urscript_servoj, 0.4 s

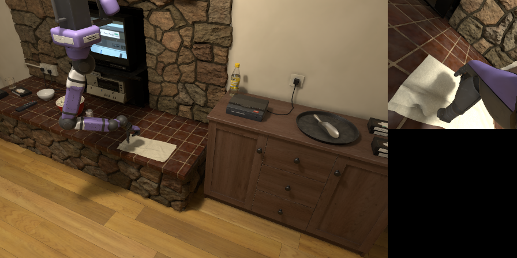R joints 44 -30 112 -37 -49 -8, 249 -58 78, -3 0 -100, 100 -1 -3, 58, tips 15 -5 122, 15 100 120, 7 36 87, -8 32 78, -18 32 70. Torso joints 164. Base. Camera -982 -1120 1241, 75 35 -56, 44 -90 3
servoj([0.7703, -0.5201, 1.9542, -0.6463, -0.8536, -0.1480])
rq_move(96)
set_thumb([0.015, -0.005, 0.122])
set_index([0.015, 0.100, 0.120])
set_middle([0.007, 0.036, 0.087])
set_ring([-0.008, 0.032, 0.078])
set_little([-0.018, 0.032, 0.070])
set_torso([0.164])
set_base([0.000, 0.000, 0.0000])

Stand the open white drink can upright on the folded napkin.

servoj([0.2383, -0.5080, 2.0770, -0.2802, -0.9213, 0.0014])
rq_move(79)
set_thumb([0.015, -0.010, 0.122])
set_index([0.016, 0.103, 0.118])
set_little([-0.018, 0.033, 0.071])
